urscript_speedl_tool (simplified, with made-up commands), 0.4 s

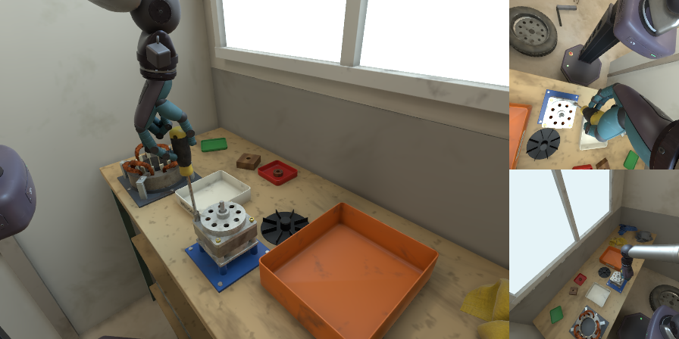R -158 243 504, 43 89 18, -86 46 -22, 32, tips 16 24 124, 24 69 125, 6 72 125, -10 40 63, -21 39 56. Base. Camera 1360, -3 51 86, 100 5 0

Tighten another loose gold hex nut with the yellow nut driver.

speedl(in_tool([-0.002, -0.001, 0.002, 0.05, 0.46, 0.89]), a=5)
rq_move(210)
set_thumb([-0.002, 0.006, -0.002])
set_index([-0.001, -0.007, -0.002])
set_middle([0.000, -0.006, -0.003])
set_ring([0.000, 0.000, -0.009])
set_little([-0.001, 0.000, -0.008])
set_base([0.000, 0.000, 0.000])
